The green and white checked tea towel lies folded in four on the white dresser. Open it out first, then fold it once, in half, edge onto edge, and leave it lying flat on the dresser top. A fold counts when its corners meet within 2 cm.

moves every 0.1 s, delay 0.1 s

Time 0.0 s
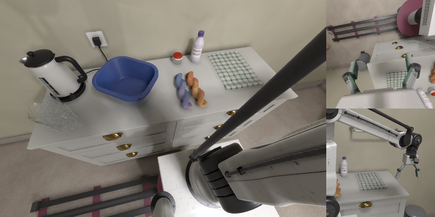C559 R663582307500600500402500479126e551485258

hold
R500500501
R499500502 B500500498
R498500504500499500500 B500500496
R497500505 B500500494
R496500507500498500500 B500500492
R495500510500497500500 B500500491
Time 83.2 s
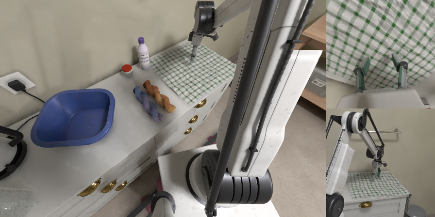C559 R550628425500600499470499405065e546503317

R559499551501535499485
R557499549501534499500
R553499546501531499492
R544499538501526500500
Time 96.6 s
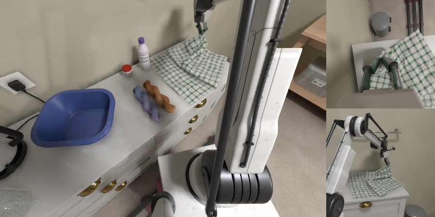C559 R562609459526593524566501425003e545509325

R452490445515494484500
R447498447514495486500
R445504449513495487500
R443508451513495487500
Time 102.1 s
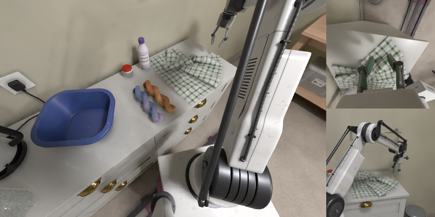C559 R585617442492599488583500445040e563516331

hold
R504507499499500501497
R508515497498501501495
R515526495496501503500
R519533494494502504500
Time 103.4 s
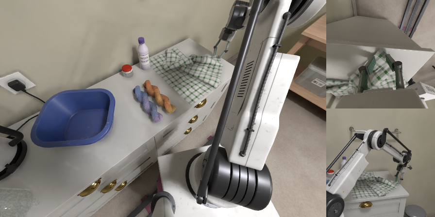C559 R594636439486597481581500442032e570527340

hold
hold
hold
R500500500500500500494
R500501500
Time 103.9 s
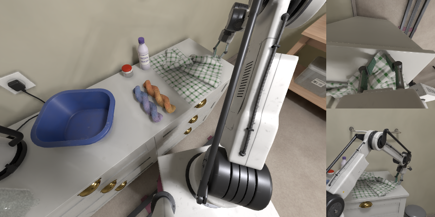C559 R594638439486597481581500442033e570528340

hold
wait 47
R500501500500500500493
hold
hold
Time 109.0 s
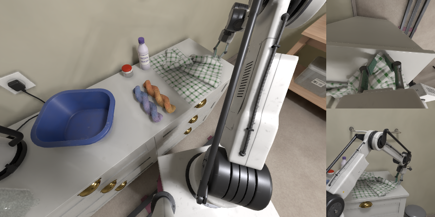C559 R594638439486597481581500442026e570528340

hold
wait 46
R500501500500500500493
hold
hold
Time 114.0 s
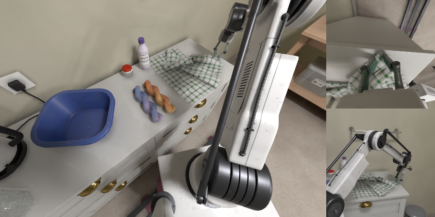C559 R594638439486597481581500442017e570528340

hold
R500500500500500500496
hold
R500500500500500500497
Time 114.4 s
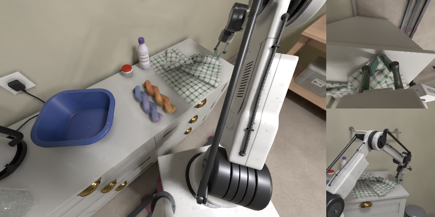C559 R594638439486597481581500442007e570528340

hold
R500501500500500500505
hold
R500501500500500500495
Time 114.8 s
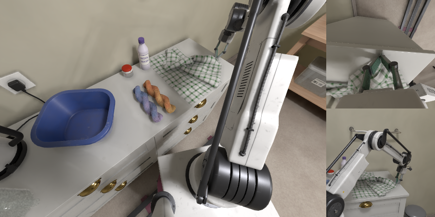C559 R594638439486597481581500442005e570528340

hold
hold
hold
hold
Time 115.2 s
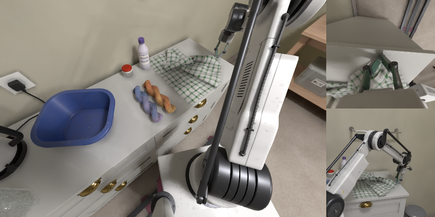C559 R594638439486597481581500442003e570528340

hold
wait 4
R505491496501500499500
R511482491502500498500
R518473476505501496500
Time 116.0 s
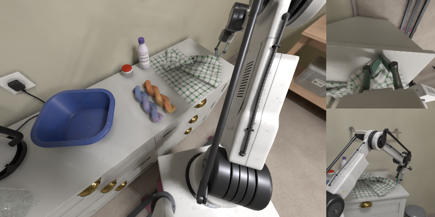C559 R594637438486597481581500442003e570528340

R522469461508502494500
R521467446511503492500
R518467437512503491500
R511468432513504489500
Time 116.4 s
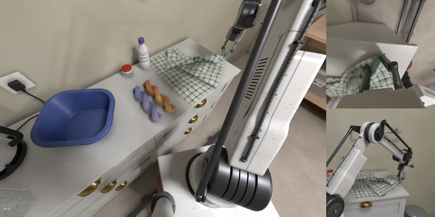C559 R601628426492599490580500440003e570515328

R503469429514505488500
R495470428514506488500
R489472428514506487500
R481476429515507487500
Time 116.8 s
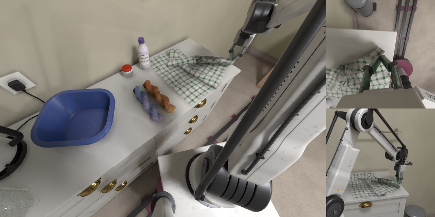C559 R602618405505600506577500436003e563497303

R473480431515507486500
R464487434516508485500
R455494439516508484500
R448501445516508483500
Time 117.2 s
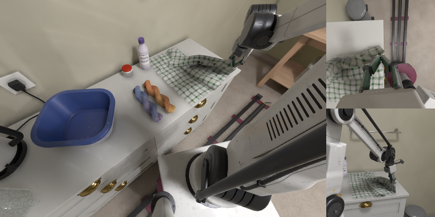C559 R593612383521595521571499430003e551486274

R443506450516508483500
R441512456515507484500
R440517461514506485500
R439524467512505487500
